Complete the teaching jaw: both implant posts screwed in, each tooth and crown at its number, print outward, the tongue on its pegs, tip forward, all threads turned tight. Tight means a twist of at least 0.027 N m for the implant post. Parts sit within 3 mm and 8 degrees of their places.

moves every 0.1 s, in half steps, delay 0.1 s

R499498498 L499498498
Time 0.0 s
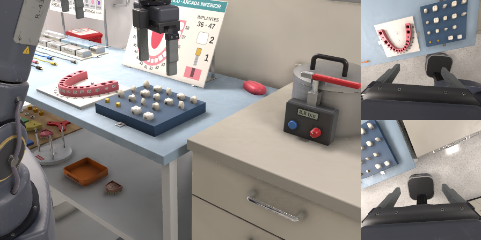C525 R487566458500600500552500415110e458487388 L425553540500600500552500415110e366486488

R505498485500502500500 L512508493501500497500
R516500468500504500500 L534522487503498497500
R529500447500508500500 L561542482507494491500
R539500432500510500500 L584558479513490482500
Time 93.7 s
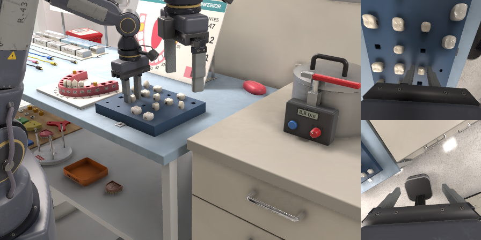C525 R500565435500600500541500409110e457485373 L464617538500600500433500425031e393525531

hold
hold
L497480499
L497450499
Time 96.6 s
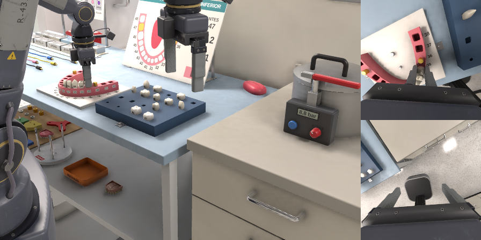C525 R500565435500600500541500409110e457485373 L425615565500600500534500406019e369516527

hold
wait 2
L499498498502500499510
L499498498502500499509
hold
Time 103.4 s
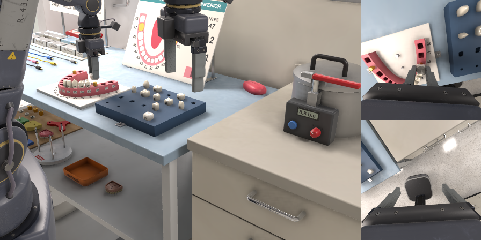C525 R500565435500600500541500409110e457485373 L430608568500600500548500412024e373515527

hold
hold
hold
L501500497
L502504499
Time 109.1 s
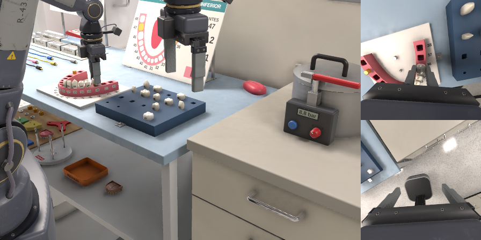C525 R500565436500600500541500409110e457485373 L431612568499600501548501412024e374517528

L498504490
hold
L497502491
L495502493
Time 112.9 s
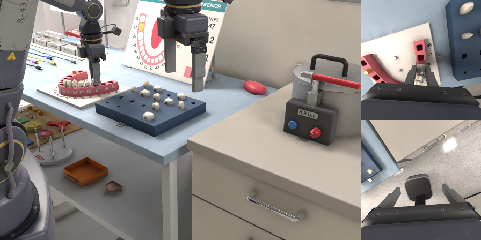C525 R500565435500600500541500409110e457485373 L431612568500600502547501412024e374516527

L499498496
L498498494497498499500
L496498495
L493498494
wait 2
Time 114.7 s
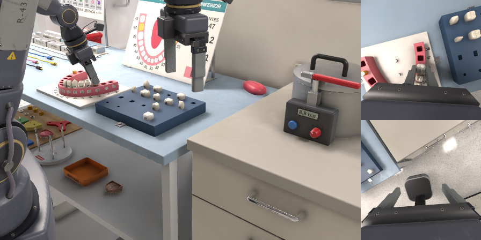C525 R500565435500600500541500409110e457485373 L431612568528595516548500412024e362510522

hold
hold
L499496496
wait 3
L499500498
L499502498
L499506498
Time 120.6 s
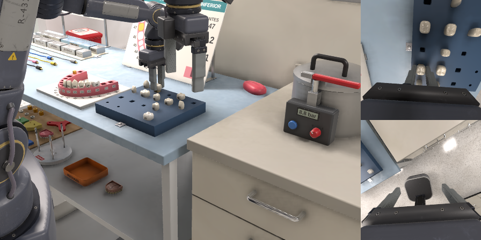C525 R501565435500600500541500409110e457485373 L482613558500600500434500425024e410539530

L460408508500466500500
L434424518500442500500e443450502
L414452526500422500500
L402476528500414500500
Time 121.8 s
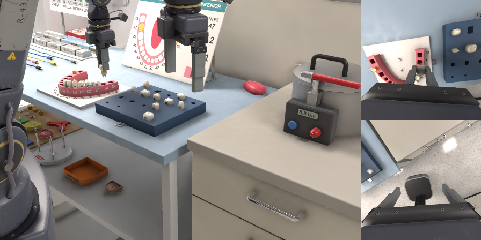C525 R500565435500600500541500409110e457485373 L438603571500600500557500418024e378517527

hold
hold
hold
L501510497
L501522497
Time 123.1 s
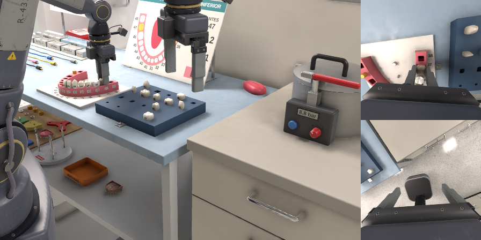C525 R500565435500600500541500409110e457485373 L437615572500600500559500419024e379521530

L499502498
hold
hold
L499498498
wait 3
L499498498500500500510
L499498498500500500509
hold
hold
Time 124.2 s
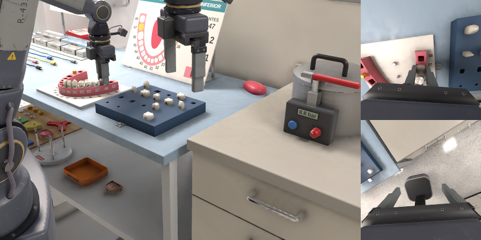C525 R500565435500600500541500409110e457485373 L437615572500600500559500419024e379521530

hold
hold
L499488498
L500460496
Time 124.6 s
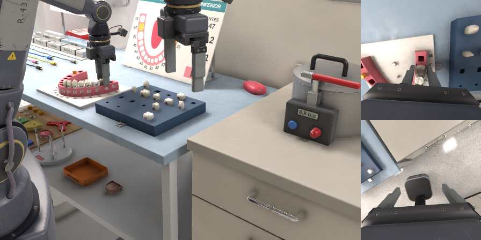C525 R500565435500600500541500409110e457485373 L437615572500600500559500419033e379521530

L514436486500506500500
L546430462500526500500
L578444439500548500500
L598466425500566500500
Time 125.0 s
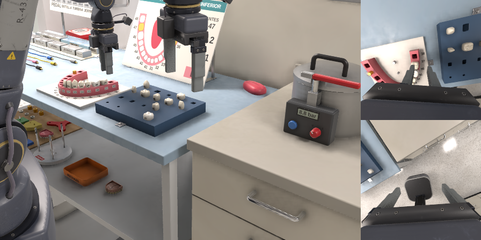C525 R500565435500600500541500409110e457485373 L441605569500600500552500415033e380517528

L604486419500578500500e556518503
L605496416500582500500e563528504
L602498419500582500500e569530502
L608498417500584500500e580532496
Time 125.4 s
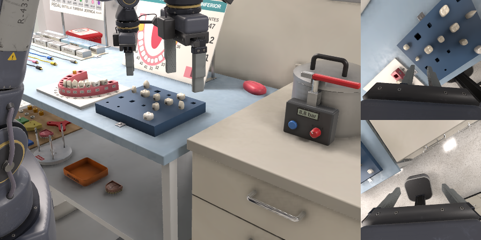C525 R500565435500600500541500409110e457485373 L464600551500600500496500400033e391519527

L604506419500582500500e584536490
L597520423500574500500e582542487
L583538435500562500500e574548487
L554556456501538497500
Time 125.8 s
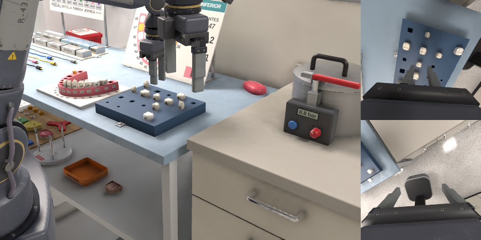C525 R501565435500600500541500409110e457485373 L486603535499600500443500418033e408526526

L526566478501516497500
L508556493
L501540497500500500500
hold
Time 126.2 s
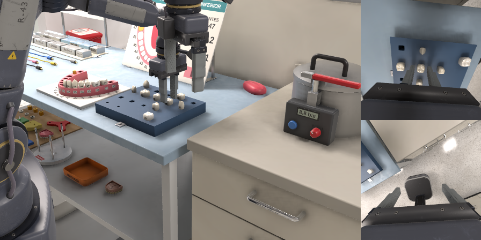C525 R500565435500600501541501409110e457485373 L491614531500600500433500425033e416534525

L497504499
hold
hold
L499498498500500500468
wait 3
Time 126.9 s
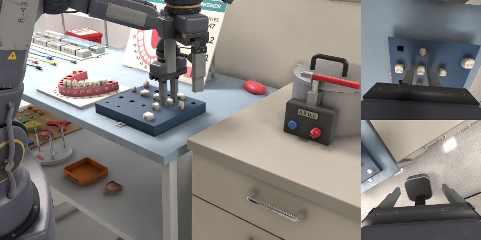C525 R501565435500600501541501409110e457485373 L491617531500600500434500425033e416535525

hold
hold
L497488499
L497462499
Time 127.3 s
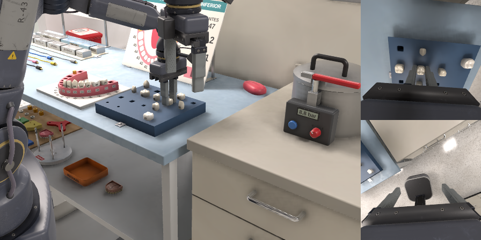C525 R501565435500600500541501409110e457485373 L491617531500600500434500425022e416535525

L493434505500496500500
L479412518500486500500
L459412534500468500500e458458501
L434430559500444500500e440460510
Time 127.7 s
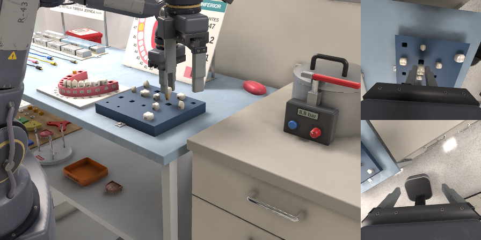C525 R501565435500600500541501409110e457485373 L490608532500600500435500424022e414529524

L418460573500428500500e432468512
L410482580500420500500
L408494581500420500500
L407498583500418500500
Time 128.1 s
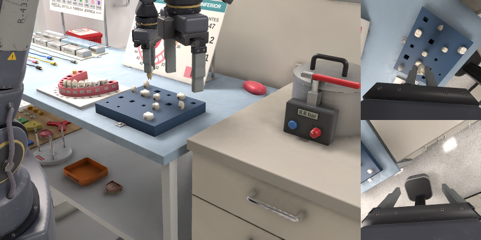C525 R500565435500600501541501409110e457485373 L477596544500600500471500404022e400521526

L408500581500420500500
L408502581500420500500
L412508579500424500500e459502511
L421524570500434500500e467512514
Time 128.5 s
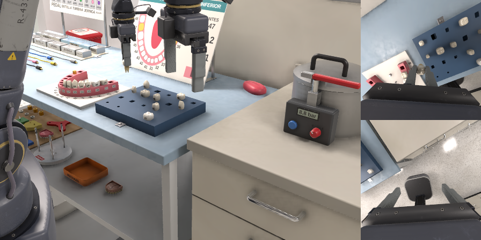C525 R500565435500600500541501409110e457485373 L458596562500600500529500404022e389517527

L437540555500452500500e478518517
L461546534501472502500e490522514
L481538513
hold
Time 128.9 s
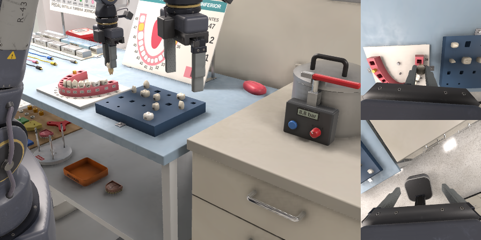C525 R500565436500600500541500409110e457485373 L442603576500600500567500425022e383521530

L497502499
hold
hold
L501510497
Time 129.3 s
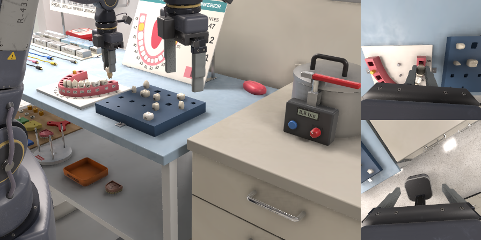C525 R500565435500600500541500409110e457485373 L442606576499600500567500426022e383522530

L500522496
L500528496501500497500
L499526498
L499522498
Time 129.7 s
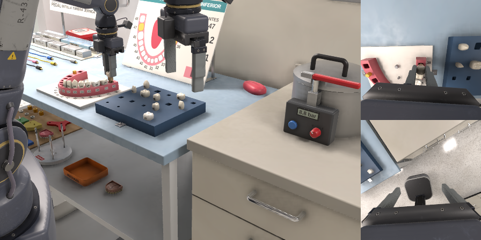C525 R500565435500600500541500409110e457485373 L442610576500600500567500426022e384523531

L499518498
L499512498
L499510498
hold
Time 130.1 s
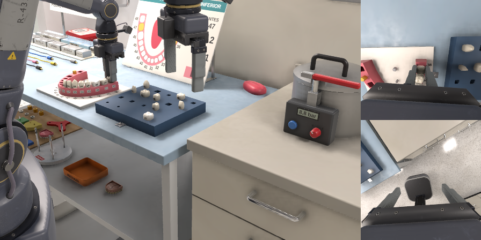C525 R500565435500600500541500409110e457485373 L442614576501600500567500426022e384525532

L499502498
hold
hold
L499500496500500500510
L499500496500500500509
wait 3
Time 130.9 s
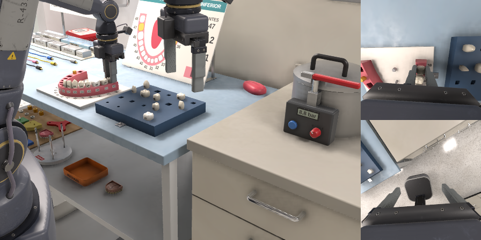C525 R500565435500600500541500409110e457485373 L442615576501600500567500426022e384525532

hold
L499482498
L499454498
L507434491500482500494
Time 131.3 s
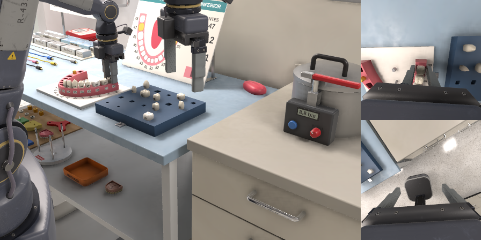C525 R500565435500600500541500409110e457485373 L442615576500600500567500426031e384525532

L521434477500450500500
L534448466500424500500
L539466460500412500500e527478481
L539484460500408500500
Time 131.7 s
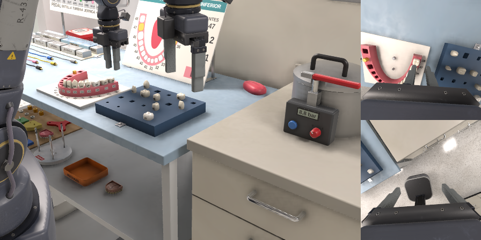C525 R500565435500600500541500409110e457485373 L446602573500600500586500449025e386518528

L540494459500404500500
L540500458500406500500
L540504458500406500500
L539512460499406498500
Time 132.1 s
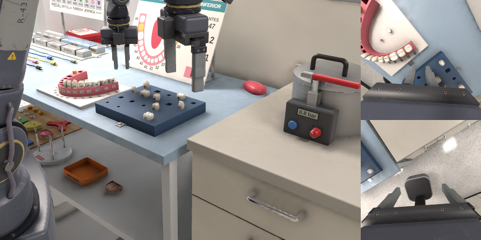C525 R500565435500600500541500409110e457485373 L453601566500600501600500504025e393515524

L534524466499410498500e533504492
L524540474500428500500
L515556482500454500500
L508560488500478500500
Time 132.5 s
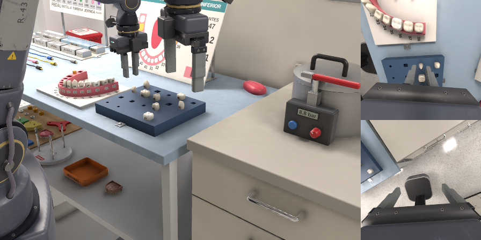C525 R500565435500600500541500409110e457485373 L461605559500600500577500564025e400515522

L502552495
L499532498
L497512499
hold
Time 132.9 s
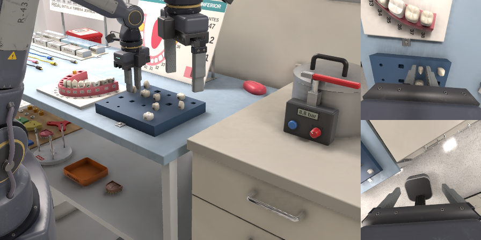C525 R501565435500600500541500409110e457485373 L463616557500600500567500575025e403519523

hold
L499498498501500497475
hold
L499498498500500500500
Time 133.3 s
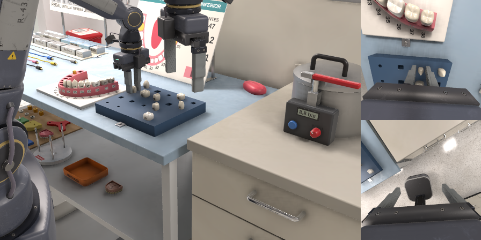C525 R500565435500600500541501409110e457485373 L463617557501600500567499574024e403519523

hold
L499494498
L497468499
L494436500
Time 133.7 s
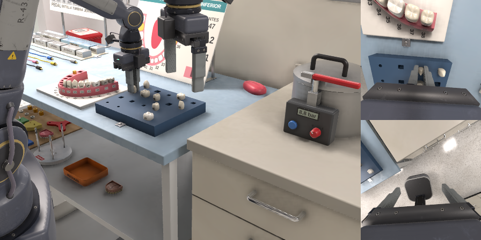C525 R501565435500600500541500409110e457485373 L463616557500600500567500574013e403519523

L474410503500502500500
L443404508500504500500e442452483
L410426516500506500500
L382456522500510500500
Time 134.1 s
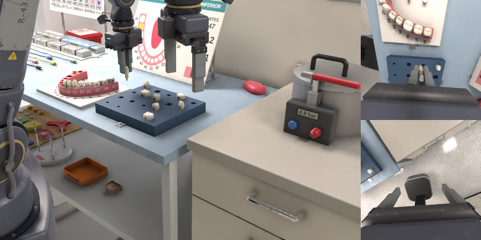C525 R501565435500600500541501409110e457485373 L457601558500600500568499574013e396511519

L372484524498510501500
L370494525500510500500
L370500525501510502500
L369504525501512502500
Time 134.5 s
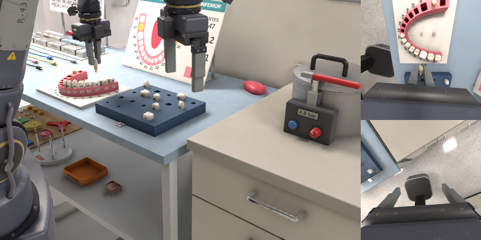C525 R500565435500600500541500409110e457485373 L429596563501600500573499568013e380503515

L378518522500510500500
L394534518500508500500
L428546512
L463546505e488518519
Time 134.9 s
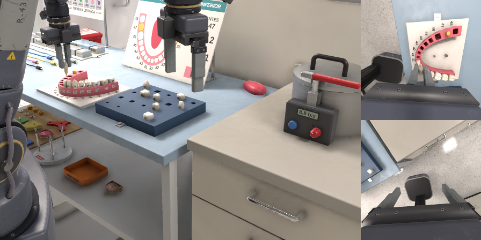C525 R500565435500600500541501409110e457485373 L406601568501600500578499563013e369500512

L487530500
hold
hold
hold
L501510497
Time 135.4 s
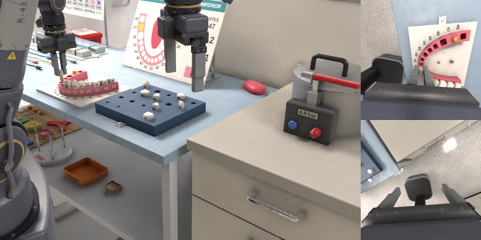C525 R500565435500600500541500409110e457485373 L403606569500600500578500563013e367502515

L501522497
L501528497
L499526498
L499522498
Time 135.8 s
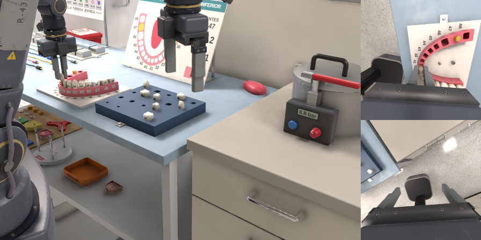C525 R500565435500600500541500409110e457485373 L403610569500600500578500563013e368504517

L499518498
L499512496
L499508496
L499504498
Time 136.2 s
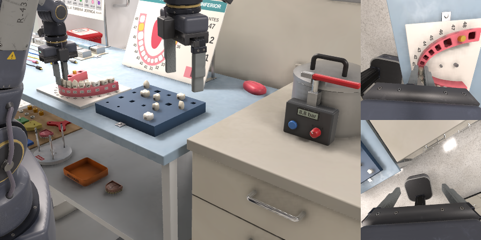C525 R500565435500600500541500409110e457485373 L403614569500600500578500563013e369505518

L499504498
hold
hold
L499498498
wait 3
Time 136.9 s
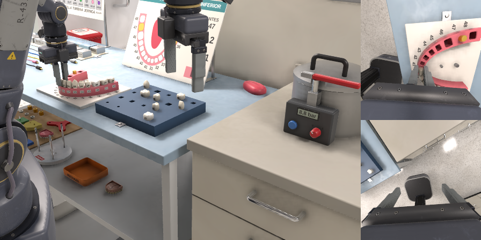C525 R500565435500600500541500409110e457485373 L403615569500600500578500563013e369506519

L499498498500500500510
L499498498500500500509
hold
hold
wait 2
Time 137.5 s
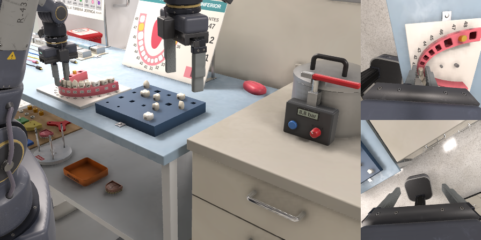C525 R500565435500600500541500409110e457485373 L403615569500600500578500563022e369506519

L499488498500500500505
L501462497
L515438490
L552432472
L586444455500498500500
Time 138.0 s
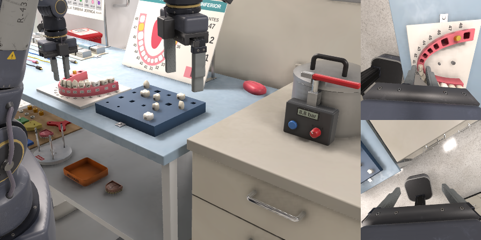C525 R500565436500600500541500409110e457485373 L404608568500600500578500563027e369503516

L608464445500496500500
L615484442500494500500
L619496441500494500500
L617498442500494500500e558516513
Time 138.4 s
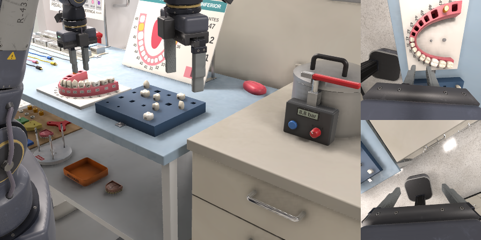C525 R500565435500600500541500409110e457485373 L422601560500600500576500565027e376500513

L617498442500494500500e560520512
L617498442500494500500
L621498440499494498500
L619498441499492498500
